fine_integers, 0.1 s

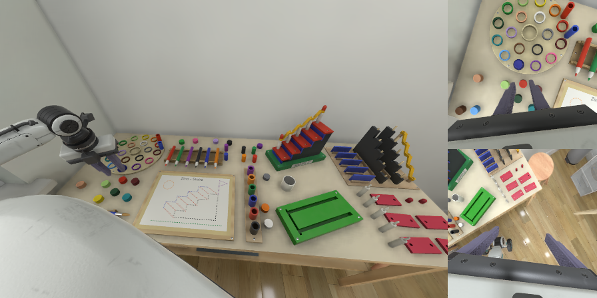R 329 -419 1107, 16 -5 -99, -26 -97 0, 128. L 261 580 824, 13 16 -98, 78 -62 0, 37. Base. Head 29 43. Camera 143 40 1276, 64 35 -68, 48 -88 0
32866,-41895,110741,30779,-4077,2644,12800,26131,58043,82375,-27359,-13186,-2934,3715,0,0,0,4991,7535

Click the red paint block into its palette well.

32866,-41893,110732,30781,-4077,2644,12800,26132,58043,81025,-27365,-13181,-2937,3715,1,0,-3,4972,7535
